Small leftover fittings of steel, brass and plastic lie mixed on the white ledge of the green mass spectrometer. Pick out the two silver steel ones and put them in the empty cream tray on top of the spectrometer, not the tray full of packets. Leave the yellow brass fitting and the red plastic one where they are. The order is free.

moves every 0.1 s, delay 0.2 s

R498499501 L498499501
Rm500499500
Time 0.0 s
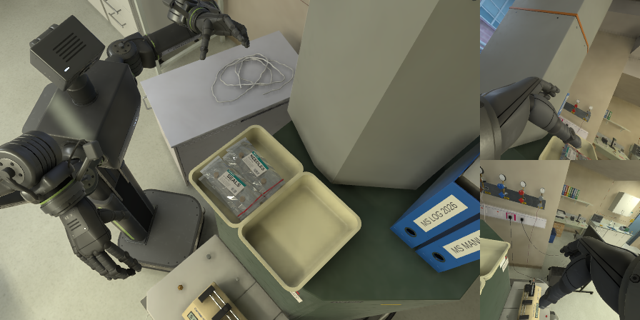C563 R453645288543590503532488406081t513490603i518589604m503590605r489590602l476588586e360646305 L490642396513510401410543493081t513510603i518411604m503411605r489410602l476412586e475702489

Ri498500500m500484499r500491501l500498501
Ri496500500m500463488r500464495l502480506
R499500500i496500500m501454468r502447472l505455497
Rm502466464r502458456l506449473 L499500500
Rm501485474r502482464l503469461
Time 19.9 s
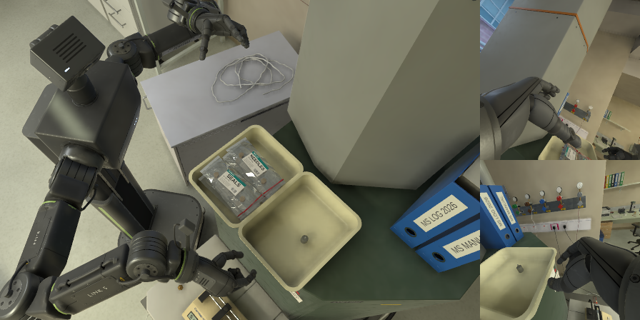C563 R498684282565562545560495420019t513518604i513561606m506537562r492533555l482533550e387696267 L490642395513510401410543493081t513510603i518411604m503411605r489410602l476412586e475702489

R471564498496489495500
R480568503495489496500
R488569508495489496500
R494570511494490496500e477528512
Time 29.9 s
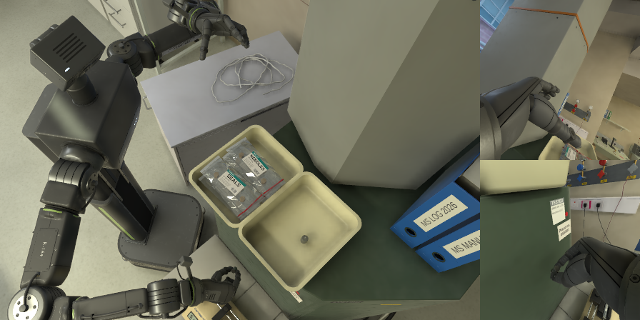C563 R495726288536569563587498451001t512529604i513547605m506537555r491535549l482534544e384711267 L490642395513510401410543493081t513510603i518411604m503411605r489410602l476412586e475702489

R491428488491500506500
R495428491488499507500
R501427496486499508500
R512430505483497509500
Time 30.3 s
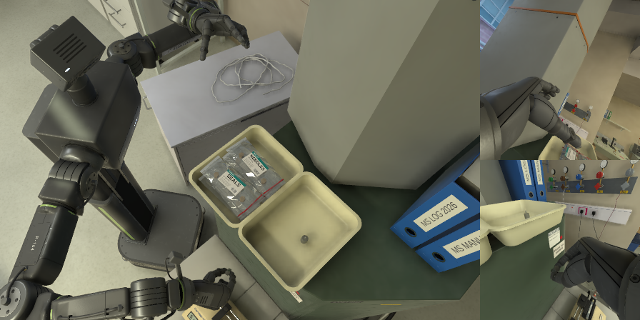C563 R492703283532577556588499452001t512529604i513547605m506537555r491535549l482534544e385691268 L490642395513510401410543493081t513510603i518411604m503411605r489410602l476412586e475702489

R524436516481495510500
R538449527480493510500
R548465536480492509500
R552487542480492508500
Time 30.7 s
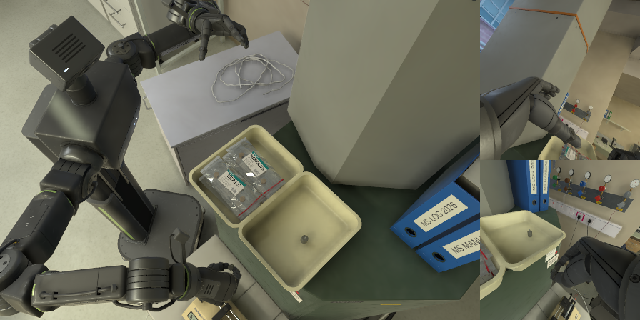C563 R498682285519589540590500456001t512529604i513547605m506537555r491535549l482534544e396663279 L490642395513510401410543492081t513510603i518411604m503411605r489410602l476412586e475702489

R550509543482492507500e560483534
R539529535486494505500e547503517
R526542525490496503500e532512504
R513541514
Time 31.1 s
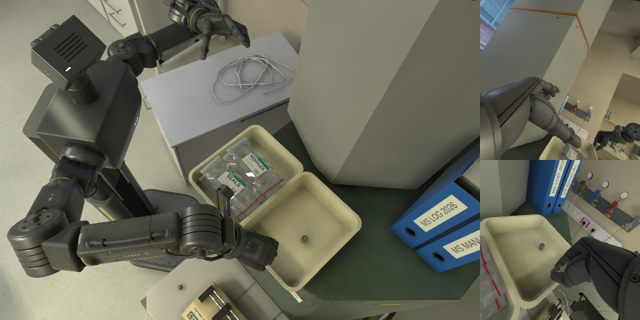C563 R515682298507597522593501465001t512529604i513547605m506537555r491535549l482534544e416654291 L491642396513510401410543492081t513510603i518411604m503411605r489410602l476412586e475702489

R505532507
R500521503
R499514502
hold
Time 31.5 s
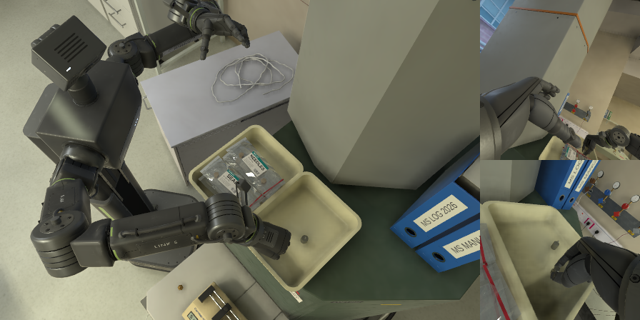C563 R519694301506598517594501466001t512529604i513547605m506537555r491535549l482534544e420657290 L490642395513510401410543493081t513510603i518411604m503411605r489410602l476412586e475702489

hold
hold
hold
hold
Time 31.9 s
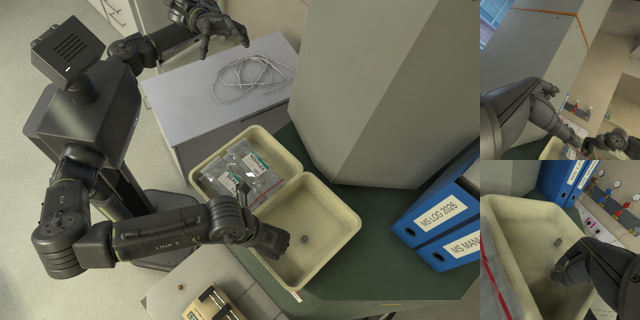C563 R519696302506598517594500466001t512529604i513547605m506537555r491535549l482534544e420658290 L491642396513510401410543493081t513510603i518411604m503411605r489410602l476412586e475702489

hold
hold
R499500501t501504499i501496499
Rt501500500i500499500
Rt500499500i500501500
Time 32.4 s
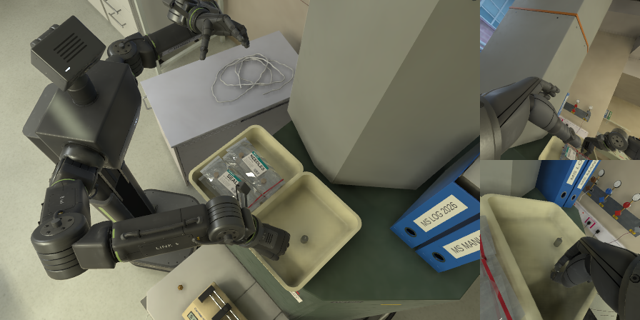C563 R519696302506598518594500466001t512529604i513547605m506537555r491535549l482534544e420658289 L490642395513510401410543493081t513510603i518411604m503411605r489410602l476412586e475702489

Rt500498500i500501500
Rt500498500i500502500
Rt500497500i500503500
Rt500492500i499509500m500500502r500500502l500500501
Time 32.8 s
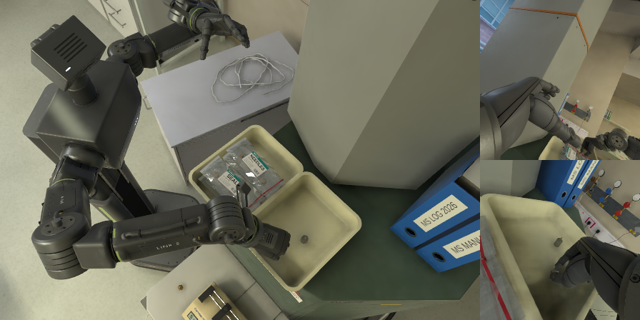C563 R520696302506598518594500466004t513527605i513549606m506537555r491535549l482534544e420658290 L491642396513510401410543493081t513510603i518411604m503411605r489410602l476412586e475702489

Ri499510500r500500503l500500503
Rm500500506r500500503l500499502
Rr500500503
Rm499500504l501499503
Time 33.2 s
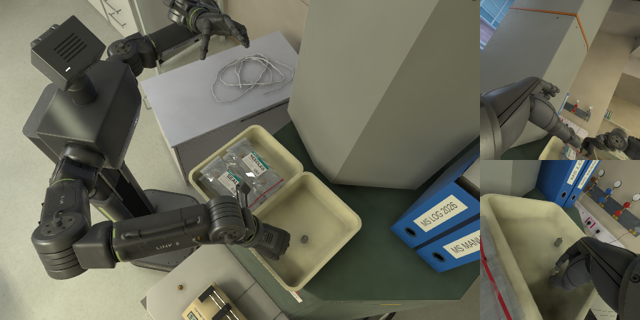C563 R519696302506598518594500466016t513520605i513558606m506537556r491535551l482534546e420658290 L490642396513510401410543493081t513510603i518411604m503411605r489410602l476412586e475702489

Rr500500502l501499503
R498496500m500500502
R498491499
R497484498r500499501l500500501
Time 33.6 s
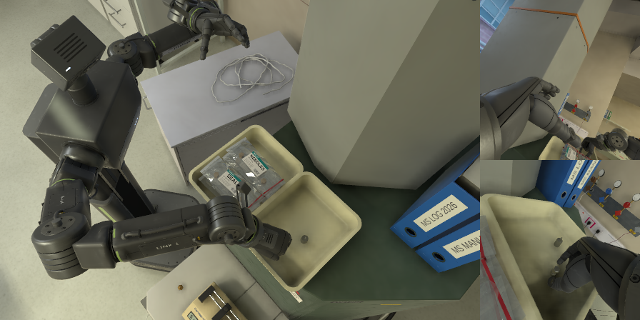C563 R519696302506598518594500466018t513518605i513560606m505537561r491535554l482533549e420658290 L490642395513510401410543493081t513510603i518411604m503411605r489410602l476412586e475702489

R497477497
R495466491502500499500t500494500i500505500
R492456483505500498500t500489500i500510500
R488453472509500497500
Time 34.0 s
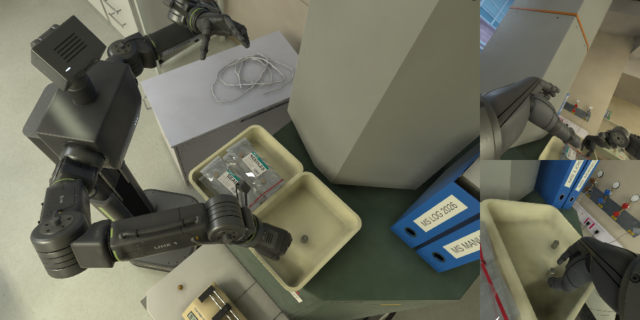C563 R519690301506598518594500466018t513518605i513561606m506537562r491534555l482532550e419657290 L490642395513510401410543493081t513510603i518411604m503411605r489410602l476412586e475702489

R485457461512500496500
R484469459513499496500t500498500
R486482464511500496500
R490491477508500497500
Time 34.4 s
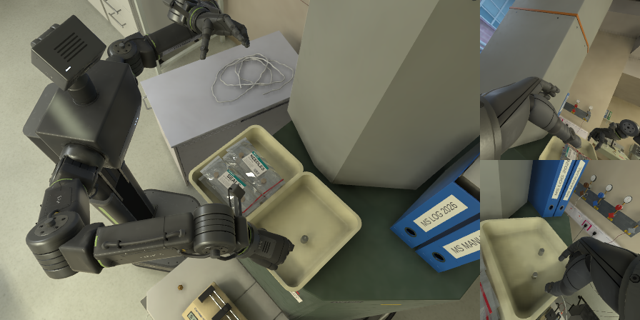C563 R516676291509596528594501466033t512508605i513570606m506537563r491534555l482532550e417658288 L490642396513510401410543493081t513510603i518411604m503411605r489410602l476412586e475702489

hold
hold
hold
R499499502
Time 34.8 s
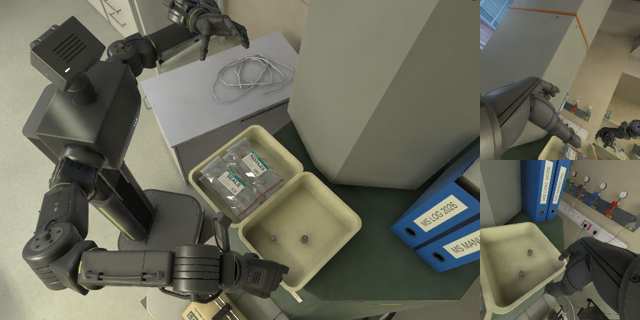C563 R513672284512592536594501466033t512508605i513570606m506537563r491534555l482532550e416661286 L490642395513510401410543493081t513510603i518411604m503411605r489410602l476412586e475702489

hold
hold
hold
hold
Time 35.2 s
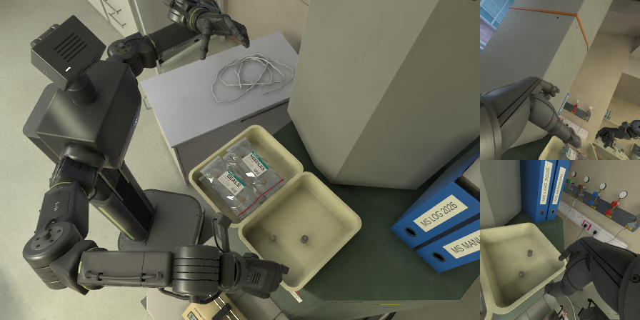C563 R513672284512592536594501466033t512508605i513570606m506537563r491534555l482532550e416661286 L490642396513510401410543493081t513510603i518411604m503411605r489410602l476412586e475702489

hold
hold
hold
hold
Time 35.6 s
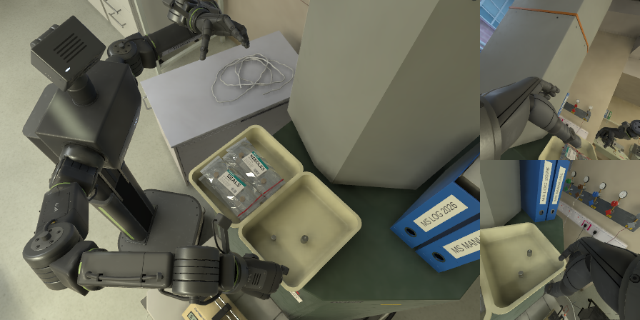C563 R513672284512592536594501466033t512508605i513570606m506537563r491534555l482532550e416661286 L490642395513510401410543493081t513510603i518411604m503411605r489410602l476412586e475702489

hold
hold
hold
hold
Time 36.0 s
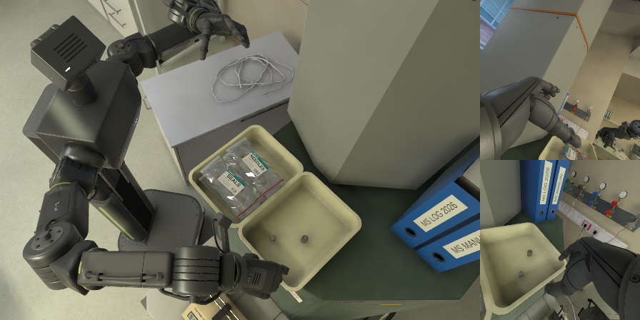C563 R513672284512592536594501466033t512508605i513570606m506537563r491534555l482532550e416661286 L490642395513510401410543493081t513510603i518411604m503411605r489410602l476412586e475702489

done
